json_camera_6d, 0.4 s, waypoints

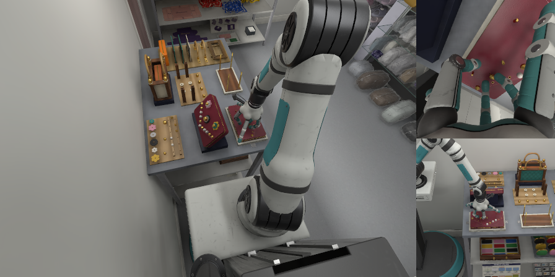R 188 -76 917, -7 49 87, 100 9 3, 38, tips 0 -27 146, 111 -36 131, 16 22 147, -16 22 146, -113 -37 129. Base. Head -12 60. Camera 825, 0 -50 -87
{"arm": {"position": [0.188, -0.076, 0.917], "rotation": [0.065, -0.866, 0.496, 0.995, 0.092, 0.030], "gripper": 0.038, "thumb": [0.000, -0.027, 0.146], "index": [0.111, -0.036, 0.131], "middle": [0.016, 0.022, 0.147], "ring": [-0.016, 0.022, 0.146], "little": [-0.113, -0.037, 0.129]}, "base": [0.000, 0.000, 0.000], "head": [-0.207, 1.048]}

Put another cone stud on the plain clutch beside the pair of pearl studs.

{"arm": {"position": [0.193, -0.082, 0.908], "rotation": [0.022, -0.855, 0.518, 0.968, 0.148, 0.203], "gripper": 0.039, "thumb": [0.000, -0.027, 0.146], "index": [0.113, -0.036, 0.129], "middle": [0.016, 0.022, 0.147], "ring": [-0.016, 0.022, 0.147], "little": [-0.113, -0.036, 0.129]}, "base": [0.000, 0.000, 0.000], "head": [-0.207, 1.048]}
